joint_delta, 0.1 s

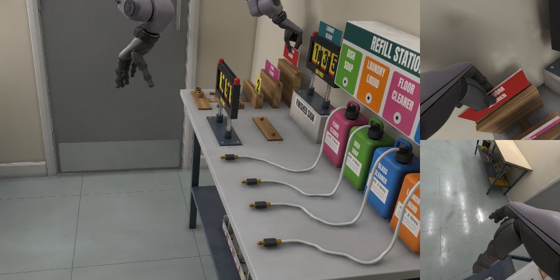R joints 52 -22 18 155 94 -15, 522 17 1024, 22 9 -97, -74 -63 -23, 96, tips 15 -12 123, 26 105 124, 5 106 125, -16 106 122, -40 102 103. L joints -56 61 70 -7 -26 133, 113 779 995, 2 8 -100, -21 -97 -8, 0, tips 15 -39 124, 21 -53 126, 5 -53 124, -11 -40 61, -27 -38 55. Torso joints 716. Base. Camera 1720 -200 1453, -83 32 -45, 33 94 6

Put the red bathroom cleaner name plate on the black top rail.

R499500502499501500500 L468535590524425521500t503479492i499513494m500507496r500499497l500500498 B500500500
